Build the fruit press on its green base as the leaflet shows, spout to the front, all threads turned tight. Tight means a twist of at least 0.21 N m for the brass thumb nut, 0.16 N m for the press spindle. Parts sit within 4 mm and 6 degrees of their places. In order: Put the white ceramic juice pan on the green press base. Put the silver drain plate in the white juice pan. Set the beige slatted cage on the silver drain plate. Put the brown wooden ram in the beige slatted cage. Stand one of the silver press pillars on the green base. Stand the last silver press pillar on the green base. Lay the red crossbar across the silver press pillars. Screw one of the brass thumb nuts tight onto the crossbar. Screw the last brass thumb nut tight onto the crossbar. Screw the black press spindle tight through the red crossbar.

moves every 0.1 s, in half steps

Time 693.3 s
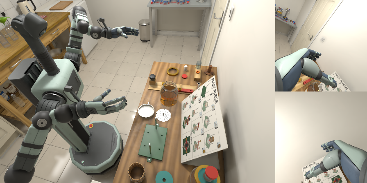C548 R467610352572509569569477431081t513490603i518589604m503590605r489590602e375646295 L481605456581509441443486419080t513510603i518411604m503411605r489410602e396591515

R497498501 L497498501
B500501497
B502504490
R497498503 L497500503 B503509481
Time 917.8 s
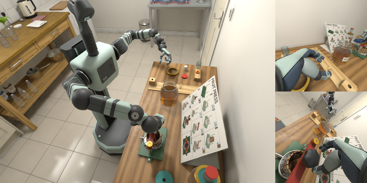C548 R504683356499600499545502590058t506504603i520575605m505575605r492534555e429618357 L531687493463557427411500545041t513488605i520434605m505434605r492466555e466667572

R471496492500486500500t505495501
R489500496t504501501
Rt503503500
Rt502504500
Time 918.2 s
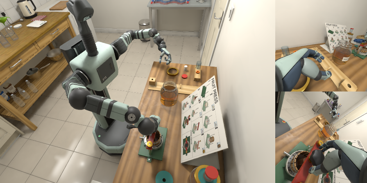C548 R500683356499600499539502592060t511502604i520575605m505575605r492534555e428617357 L531687494463557427411500545041t513488605i520434605m505434605r492466555e466666572

hold
hold
hold
hold
hold
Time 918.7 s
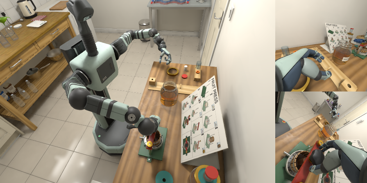C548 R500683355499600499539502592058t512504604i520575605m505575605r492534555e428617357 L531687494463557427411500545041t513488605i520434605m505434605r492466555e466666572

R496498499
R496498501
R501498509502500501500
R505498521504500501500
R494498534
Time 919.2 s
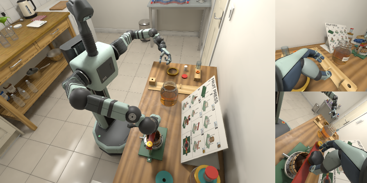C548 R501683357498600500539501592060t512502604i520575605m505575605r492534555e429617357 L531687494463557427411500545041t513488605i520434605m505434605r492466555e466666572

R478500545
R485498554t502507501
R510498556t500509501
R539500539t497510500
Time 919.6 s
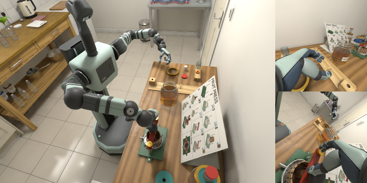C548 R498683366498600500539501592064t516498604i520575605m505575605r492534555e426615356 L530686493463557427411500545041t513488605i520434605m505434605r492466555e466666572

R554500515t495510500
R550502484t491506500
R533502459t491501500
R505502449t494497500
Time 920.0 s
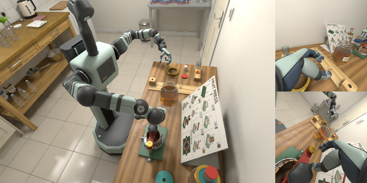C548 R509683367497600500539501592051t514511604i520575605m505575605r492534555e435619361 L531687494463557427411500545041t513488605i520434605m505434605r492466555e466666572

R477500450t496495500
R455500465t500493500
R443500488t504491500
R445500519t508493500
